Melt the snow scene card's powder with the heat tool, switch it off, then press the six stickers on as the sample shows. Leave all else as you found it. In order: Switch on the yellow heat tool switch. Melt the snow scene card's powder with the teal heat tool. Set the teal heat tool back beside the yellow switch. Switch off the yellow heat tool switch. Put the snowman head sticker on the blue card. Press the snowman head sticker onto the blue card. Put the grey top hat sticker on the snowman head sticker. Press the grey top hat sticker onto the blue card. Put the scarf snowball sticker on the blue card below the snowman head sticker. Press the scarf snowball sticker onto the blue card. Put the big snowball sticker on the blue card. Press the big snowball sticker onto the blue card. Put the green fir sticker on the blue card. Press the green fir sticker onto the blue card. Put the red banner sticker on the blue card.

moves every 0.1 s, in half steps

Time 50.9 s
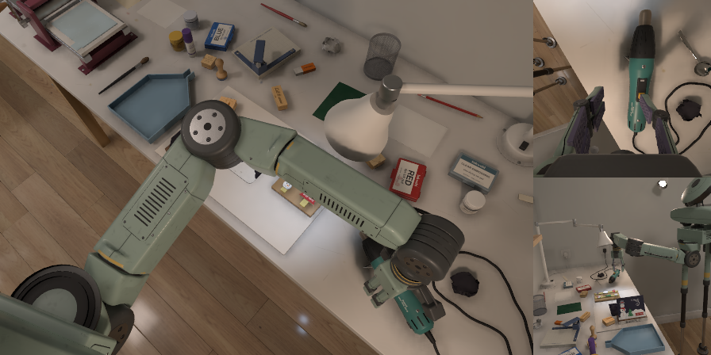C562 R551696295500600500590500544058e475635344

hold
R469498532514520492475
R438496567526538485500e424488545
R424496581532544482500e405502557
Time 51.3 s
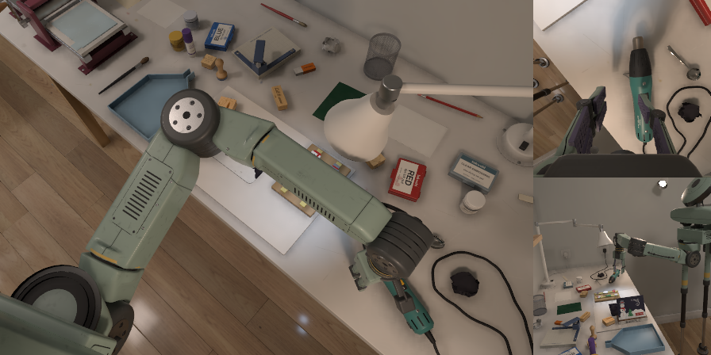C562 R542696304509599512596488527048e467633348

R425498582532546482500e396500552
R431504580525544490500e390494544
R429508581519542498500e390504536
R432514579511540507500
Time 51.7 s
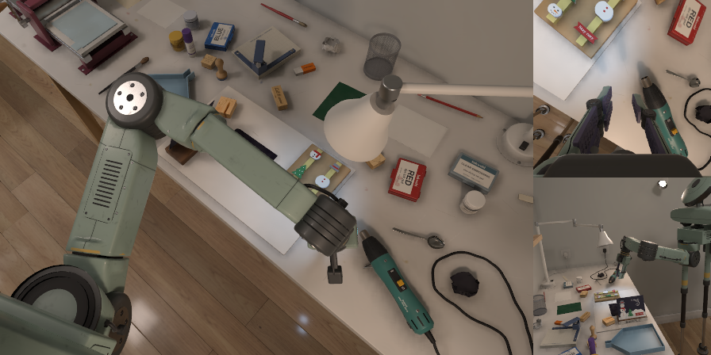C562 R527697321521595524598480492033e443634358

R437518578504538512500
R440518578504538515500
R444516577502540516500
R446514586493544521500
